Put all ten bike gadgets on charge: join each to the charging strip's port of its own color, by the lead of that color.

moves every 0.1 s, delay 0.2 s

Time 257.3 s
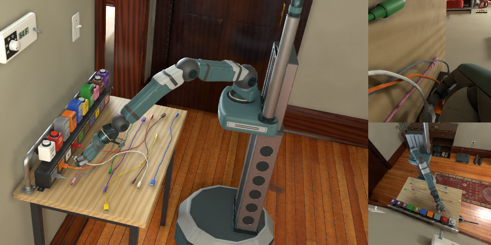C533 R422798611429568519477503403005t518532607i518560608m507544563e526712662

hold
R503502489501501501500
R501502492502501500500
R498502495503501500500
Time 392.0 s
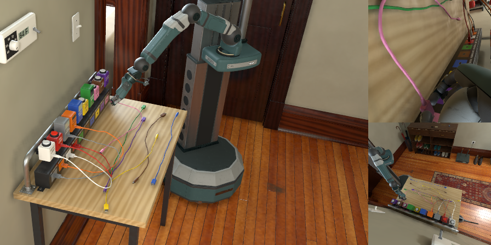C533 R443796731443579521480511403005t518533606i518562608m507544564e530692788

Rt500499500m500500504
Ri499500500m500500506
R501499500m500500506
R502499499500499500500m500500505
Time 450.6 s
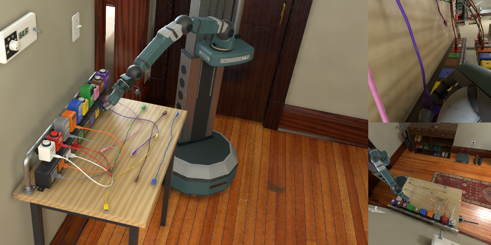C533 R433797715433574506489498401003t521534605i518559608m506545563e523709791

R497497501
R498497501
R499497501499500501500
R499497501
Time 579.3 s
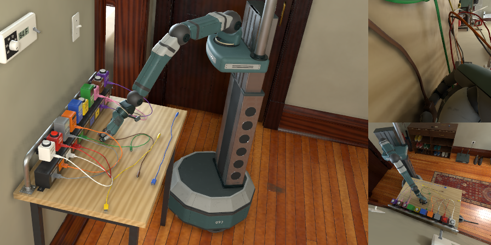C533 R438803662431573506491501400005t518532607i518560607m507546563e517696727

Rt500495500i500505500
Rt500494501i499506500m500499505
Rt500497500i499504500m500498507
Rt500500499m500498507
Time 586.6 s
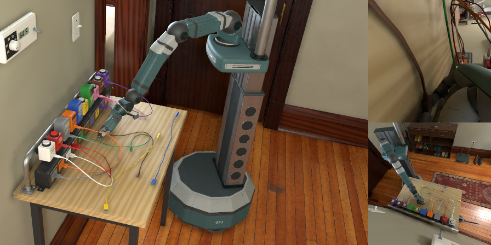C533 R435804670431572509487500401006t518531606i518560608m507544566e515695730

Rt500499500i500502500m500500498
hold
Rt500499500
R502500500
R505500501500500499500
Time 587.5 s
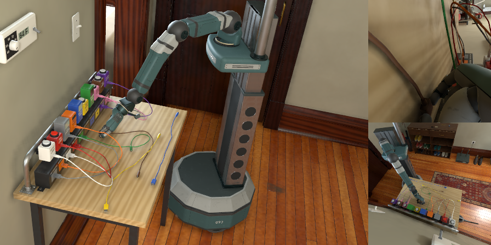C533 R437804670433573509487500401009t518529606i518562607m507544566e515694730

hold
hold
hold
Rt500504501i500496501m499499509
hold
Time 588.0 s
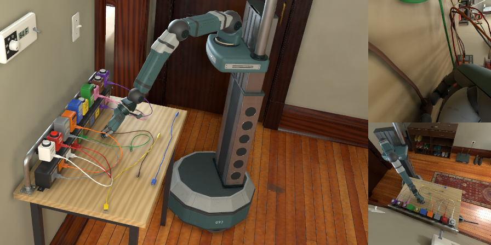C533 R439804670434574509487500401009t518529606i518562607m507544566e515692729

R500501501t500501500i500499500
Rt500504498i501496497m500501500
Rt501508496i502492495m500500497
Rt501509495i502490494
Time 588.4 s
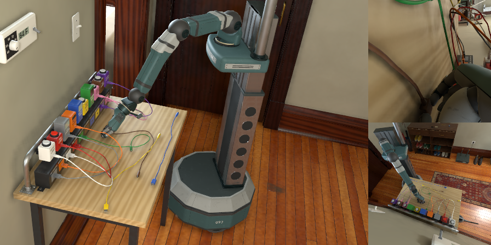C533 R439804670434574509487500401007t518530607i518561609m506543574e515692729

Rt501508497m500500497
Rt501509497i502489495m500500497
Rm500500497
Rm500500497
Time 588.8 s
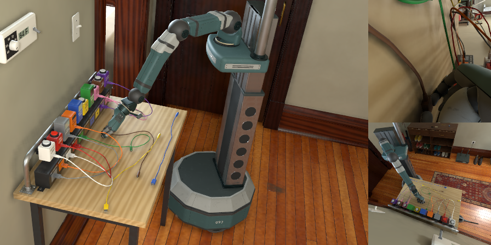C533 R439804670434574509487500401004t518533605i518561607m506543570e515692729

Rt500509496m500500497
hold
Rm500500497
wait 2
R498496500500501499500i502489494m500501499
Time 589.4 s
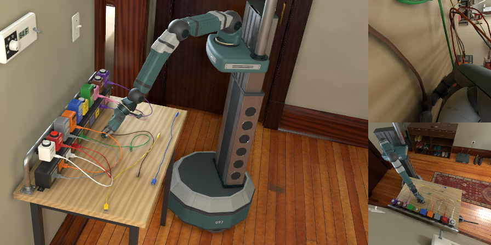C533 R439804670434574509487500401004t518533606i518561608m506543564e515692729

R495490498499501499500
R487486494498502498500t500507497i501490494m500502499
R481486490498503497500t499503499i500493496
R477487489498504497500t500502499
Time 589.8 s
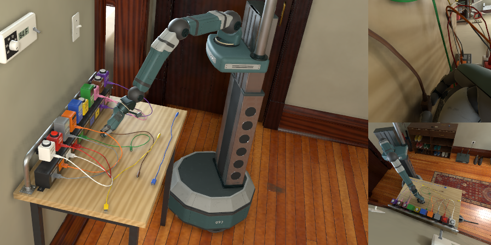C533 R438802670435575509485499401004t518533606i519561608m506544563e515691729

R478488490498504497500i501494497
R481492495498503498500
R485496499499502499500t499502499
R492499501t499503499i501493496
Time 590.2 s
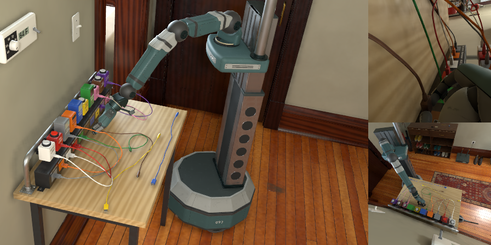C533 R429796665439578510480498402005t519533606i518561608m506545562e514694730

Rt499502499i501494497
hold
hold
R497501501499499503500
R495501501499499505500
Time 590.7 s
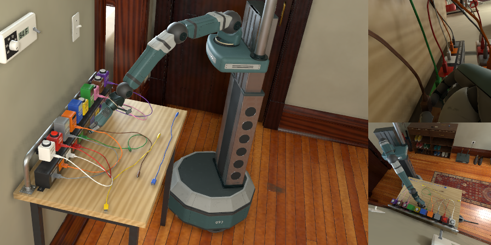C533 R427796665439579511479497402005t518533606i518561608m506545562e514696731

R494501501500499505500
R494500501500499504500
R494500501
R495500501
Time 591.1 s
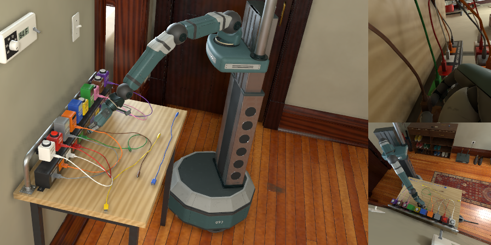C533 R425796665435576510480495402005t518533606i518561608m506545562e514698731

R497500501
Ri501494497
Rt499504498i501493496
Ri502492496
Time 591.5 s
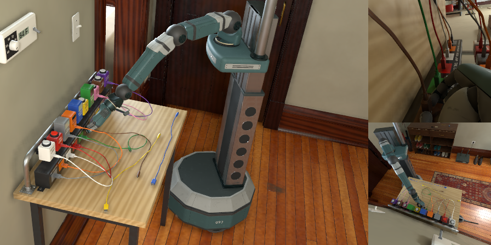C533 R423796666434574509481495402005t518533606i518560608m506545562e513699732

Rt500506497i502491495
Rt500507497i502490494
hold
hold
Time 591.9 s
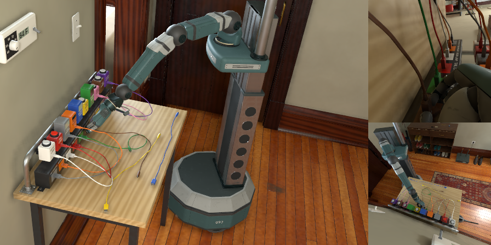C533 R423796666434574509481495402005t518533606i519560608m506545562e513699732

R499500500500500500500t501513494i503485491m500500501
Rt502521488i505478485
Rt502522487i505477484
Rt502523486i505476483
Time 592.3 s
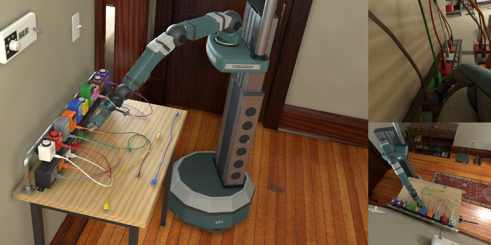C533 R423796666434574509481495402005t518533606i518560608m506545563e513699732

hold
Rm500500499
hold
hold
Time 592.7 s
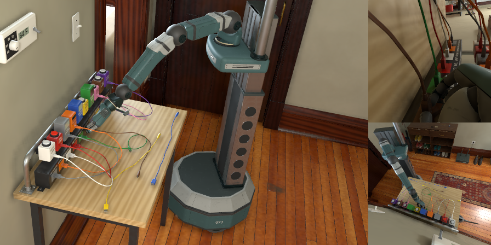C533 R423796666433574509481495402005t518533606i519560608m506545563e513699732

R498501501
R497501501
R496501502
R495501502
R495501502500501500500
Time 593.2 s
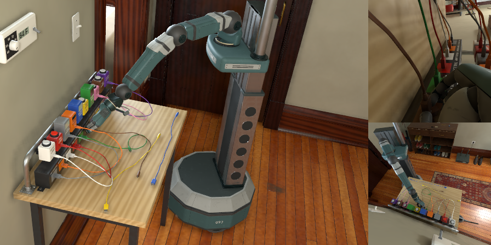C533 R423796666433574509481495402005t518533606i519560608m506545562e513699732

hold
R496501501
hold
hold
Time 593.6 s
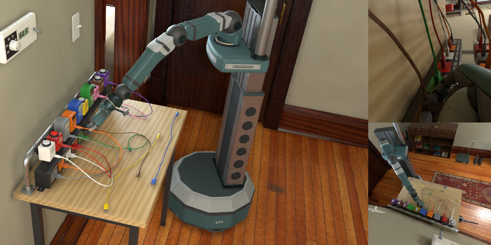C533 R422796666433574510481495402005t518533606i519560608m506545562e513700732

Rt501513494i502486492
Rt499500500i500499500
Rt500497500i500502500
Rt499495500i500504500
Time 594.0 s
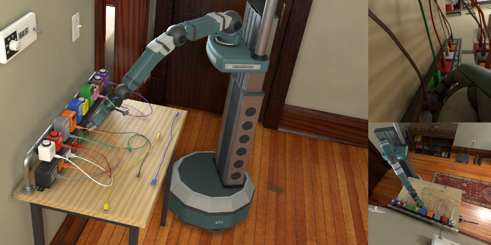C533 R422796666433574510480495402005t519533606i518560608m506545562e513700732

Rt499494501i499506500m500499503
Ri499507500m500500505
Ri499506501m500499509
Rt499499500i499504501
